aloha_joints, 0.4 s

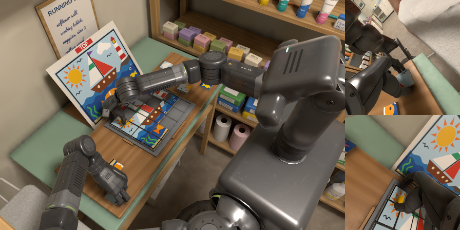R joints 74 11 -83 71 49 -71 58, 573 8 59, -13 -2 -99, 98 11 -14, 56, tips 15 11 124, 24 82 126, 6 82 126, -10 43 56, -22 42 51. L joints 72 43 -89 90 106 -100 -126, 361 225 35, 0 -1 -100, 99 10 0, 50, tips 15 -13 125, 24 -77 125, 6 -78 126, -10 -41 66, -21 -39 60. Torso joints 346. Base. Camera 17 349 911, 37 -47 -80, -78 -63 1
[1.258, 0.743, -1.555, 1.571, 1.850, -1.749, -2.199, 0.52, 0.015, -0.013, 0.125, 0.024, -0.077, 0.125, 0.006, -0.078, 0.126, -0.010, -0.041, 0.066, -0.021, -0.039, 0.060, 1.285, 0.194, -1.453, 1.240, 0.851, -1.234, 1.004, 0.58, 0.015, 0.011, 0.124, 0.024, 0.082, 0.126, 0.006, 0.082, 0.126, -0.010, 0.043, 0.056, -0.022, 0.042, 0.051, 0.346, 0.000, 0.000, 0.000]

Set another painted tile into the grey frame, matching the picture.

[1.296, 0.742, -1.516, 1.585, 1.918, -1.743, -2.060, 0.34, 0.016, -0.026, 0.123, 0.023, -0.070, 0.125, 0.006, -0.070, 0.123, -0.010, -0.041, 0.061, -0.021, -0.039, 0.057, 1.289, 0.324, -1.433, 1.327, 0.866, -1.218, 0.956, 0.62, 0.015, 0.009, 0.124, 0.024, 0.084, 0.126, 0.006, 0.084, 0.126, -0.010, 0.042, 0.063, -0.021, 0.040, 0.057, 0.346, 0.000, 0.000, 0.000]
